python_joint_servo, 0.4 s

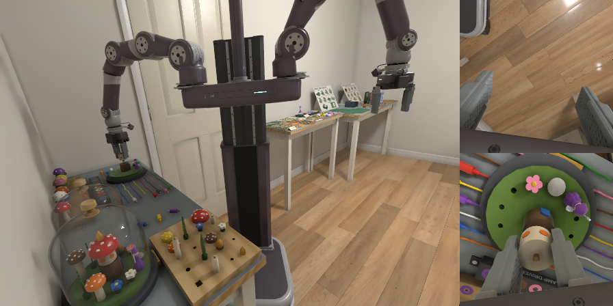R joints 106 71 9 76 0 24 -94, -65 -626 891, 0 0 -100, 21 98 0, 35. L joints 89 24 31 101 0 25 -89, 66 545 1058, 0 0 -100, 0 100 0, 94. Torso joints 881. Base. Camera 879 25 1199, -94 -10 -32, -8 99 -8
right.servo_j([1.847, 1.235, 0.165, 1.326, 0.004, 0.411, -1.641])
right.gripper.move(0.035)
left.servo_j([1.550, 0.414, 0.540, 1.759, -0.001, 0.429, -1.549])
left.gripper.move(0.094)
torso.move(0.881)
base.move(0.000, 0.000, 0.000)

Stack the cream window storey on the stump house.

right.servo_j([1.842, 1.243, 0.169, 1.323, 0.004, 0.403, -1.635])
right.gripper.move(0.029)
